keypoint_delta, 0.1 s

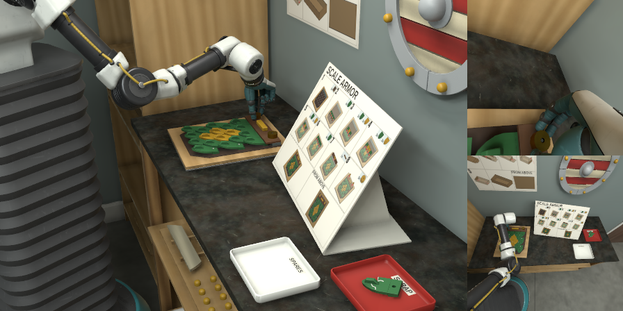R 36 700 1695, 0 100 0, 33 0 94, 23, tips 15 27 124, 24 65 126, 6 65 125, -10 40 66, -21 39 59. Base. Camera 748, -2 44 90, 100 4 0

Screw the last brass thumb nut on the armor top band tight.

R501500500500500504497500496t500501499i499499500m500498500r500500500l500500499 B500500500
